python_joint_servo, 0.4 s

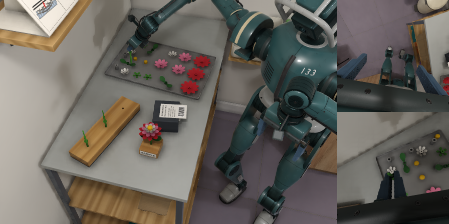R joints 62 114 -84 104 59 -58 -98, 258 -705 167, 15 -55 -82, -97 -26 0, 7. L joints 112 38 -77 104 -66 110 -108, 390 147 400, 0 0 -100, 0 -100 0, 110. Torso joints 423. Base. Camera 997 346 1197, -44 -47 -76, -73 68 0
right.servo_j([1.080, 1.983, -1.471, 1.813, 1.029, -1.005, -1.707])
right.gripper.move(0.007)
left.servo_j([1.951, 0.670, -1.350, 1.813, -1.150, 1.923, -1.887])
left.gripper.move(0.110)
torso.move(0.423)
base.move(0.000, 0.000, 0.000)

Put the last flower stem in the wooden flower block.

right.servo_j([1.064, 1.805, -1.351, 1.926, 0.957, -1.259, -1.510])
right.gripper.move(0.000)
